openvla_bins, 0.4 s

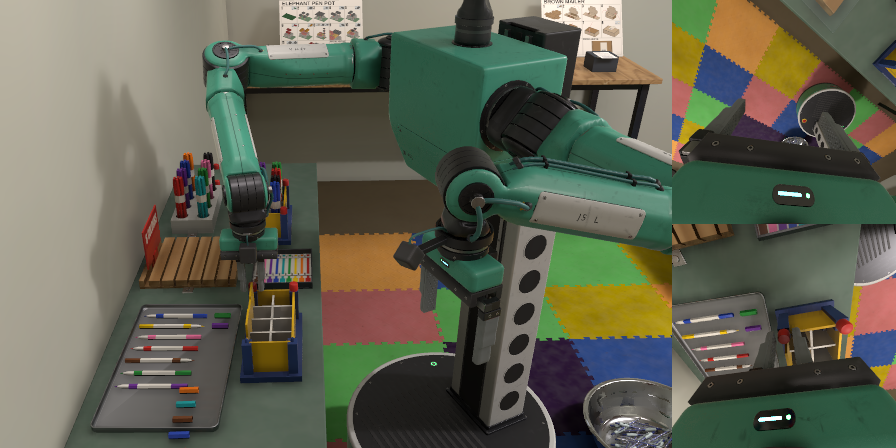R -172 124 1337, 0 88 48, 100 -2 4, 25. L 155 136 859, 0 88 48, -44 -43 79, 110. Base. Camera 850, 0 -88 -48

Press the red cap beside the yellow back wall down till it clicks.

128 115 122 128 128 128 57 128 128 128 128 128 128 255 128 128 128
